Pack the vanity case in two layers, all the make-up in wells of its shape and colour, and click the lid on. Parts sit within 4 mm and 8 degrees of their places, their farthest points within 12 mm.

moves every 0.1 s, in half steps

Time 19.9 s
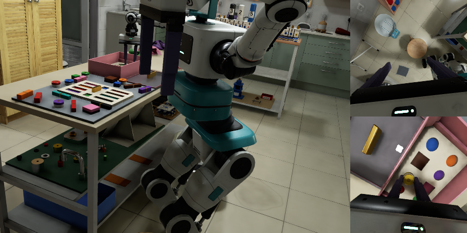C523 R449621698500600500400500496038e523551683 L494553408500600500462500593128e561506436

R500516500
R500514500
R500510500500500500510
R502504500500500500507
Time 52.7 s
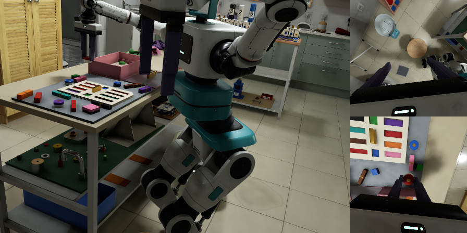C523 R405602643499600500412499547038e471556674 L494553408500600500462500593128e561505436

R563498589
R565498589e586484535
R565496587
R563496587
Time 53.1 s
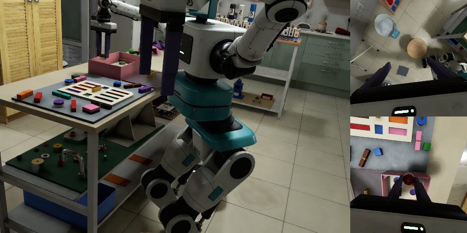C523 R420601663499600500412499547038e491552682 L494553408500600500462500593128e561506436

R565498587500500498500
R565498589
R563496589
R563496589e562494501
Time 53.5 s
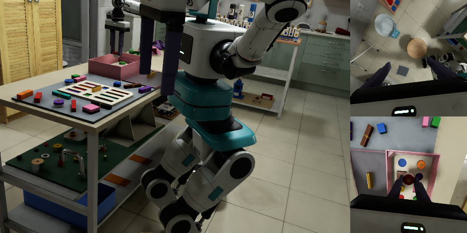C523 R434601682500600499412500547038e508548684 L494553408500600500462500593128e561506436

R563498587
R563498585e553478494
R556498577e543476493
R547500566
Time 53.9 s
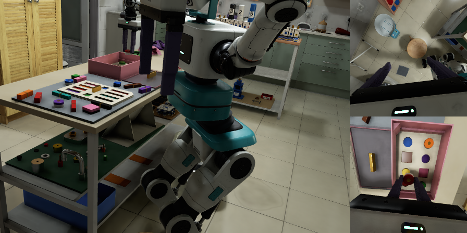C523 R447600701500600499412500547038e519545683 L494552408500600500462500593128e561505436

R538512553
R531526543
R522544532
R516558521
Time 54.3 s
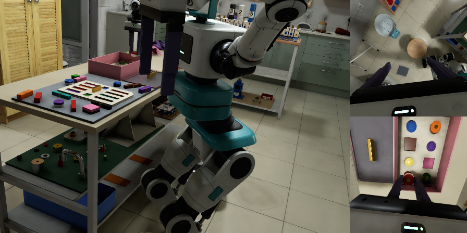C523 R454606711500600500412500547038e523546682 L494553408500600500462500593128e561505436

R511560513
R506554506e506518500
R500538502
R500524500
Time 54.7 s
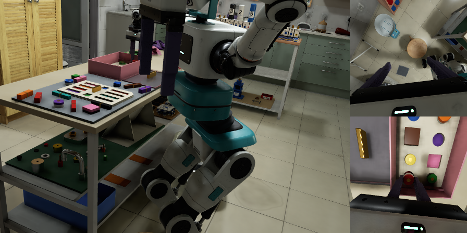C523 R456617713500600500412500547038e525549682 L494553408500600500462500593128e561506436

R500512500
R500506500
hold
hold
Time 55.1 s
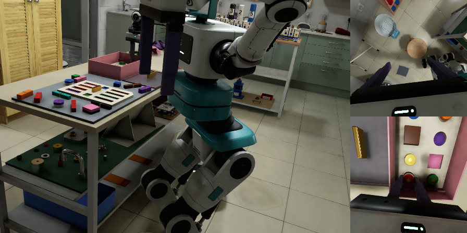C523 R456619713500600500412500547038e525549682 L494553408500600500462500593128e561506436

hold
R500506498
R500512498
R500516500
R500516500
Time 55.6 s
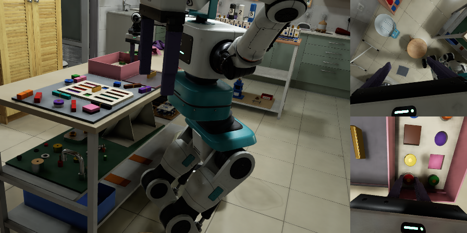C523 R456622712500600500412500547038e524549682 L494553408500600500462500593128e561506436

R500512500
R500508500500500500510
R500506500500500500507
R500502500
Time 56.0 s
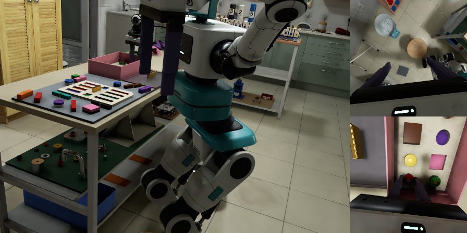C523 R456624712500600500412500547038e524550683 L494553408500600500462500593128e561506436

hold
hold
hold
hold
hold
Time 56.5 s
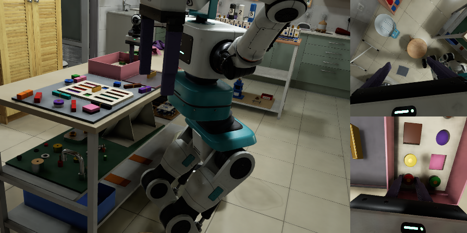C523 R456624712500600500412500547045e524550683 L494553408500600500462500593128e561506436

R500478500
R500452500
R496430494500502500500e502490498
R489418485500506500500
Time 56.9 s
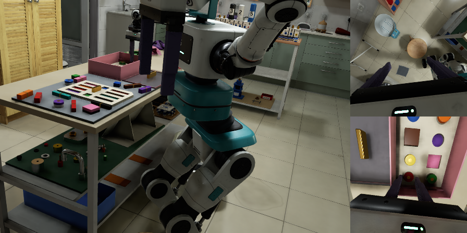C523 R455614712500600500412500547045e525548682 L494553408500600500462500593128e561506436

R480430472500510500500
R473452460500514500500
R460476443500522500500
R449492430500528500500
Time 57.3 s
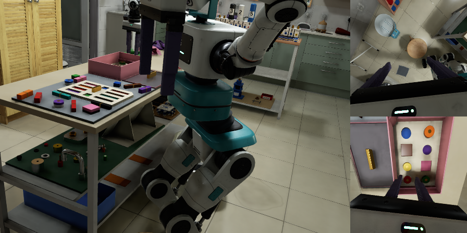C523 R450603703500600500418499557045e522545682 L494553408500600500462500593128e561506436

R442500419500532500500e455506506
R439502413498534500500
R437504409498534500500
R437504409500534500500
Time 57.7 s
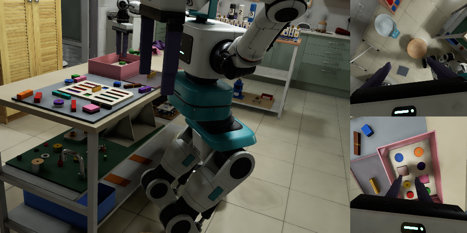C523 R436603684500600500435500576045e511545683 L494552408500600500462500593128e561505436

R439502411500534500500
R439502411498536500500
R437502411498536502500
R437504409500534502500
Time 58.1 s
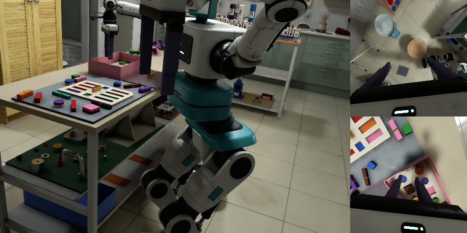C523 R423604665500600500457500590045e495548682 L494553408500600500462500593128e561506436

R439504409500534500500
R437502411500536500500
R437502411500536500500
R439502411500534502500
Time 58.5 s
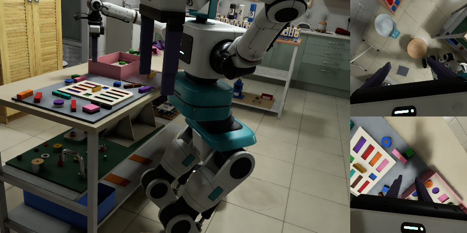C523 R409604645501600500482500598045e474555676 L494553408500600500462500593128e561506436

R439502411500534502500e416526449
R439504411500536500500e417518439
R440506417500532500500
R448512426500528502500
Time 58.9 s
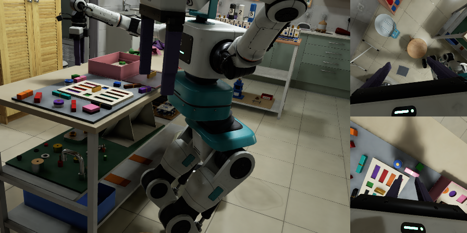C523 R396605625501600500507500600045e456560663 L494553408500600500462500593128e561505436

R459522441500524502500
R469532455500518502500
R480542472500510502500
R489544485500506502500
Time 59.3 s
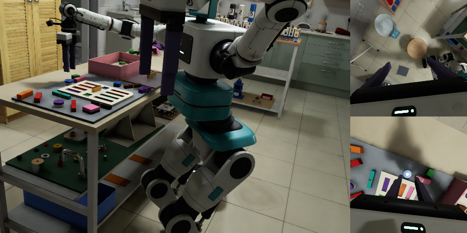C523 R388612615500600500521500598045e449564655 L494553408500600500462500593128e561505436

R496534494
R498524498
R500514500
R500506500
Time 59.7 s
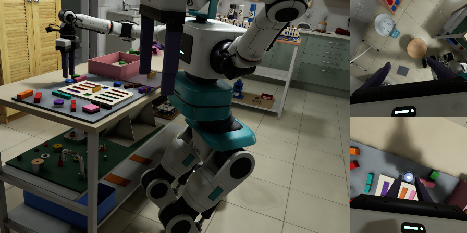C523 R388618614500600500523500597045e449565655 L494553408500600500462500593128e561505436

R500502500
hold
hold
hold
R500518500
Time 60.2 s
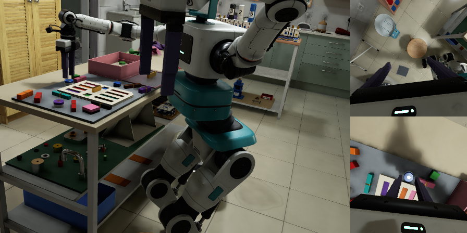C523 R388618614500600500522500597045e449565655 L494553408500600500462500593128e561505436

R500534500
R500536500
R500526500
R500512500
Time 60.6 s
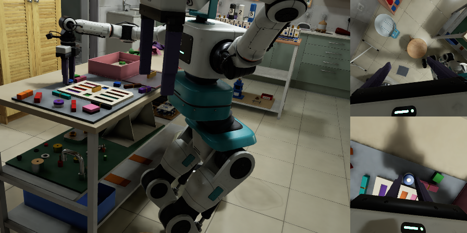C523 R388625614500600500522500597045e450567655 L494553408500600500462500593128e561505436

hold
hold
R500500500500500500490
hold
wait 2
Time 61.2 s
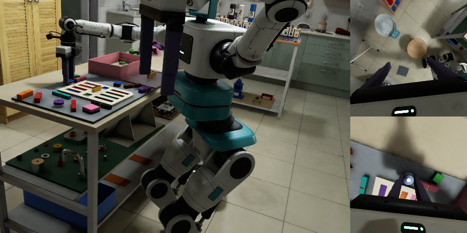C523 R388625614500600500522500597038e450568655 L494553408500600500462500593128e561505436

hold
hold
R500480500500500500496
R502454502
R507430507500496500500
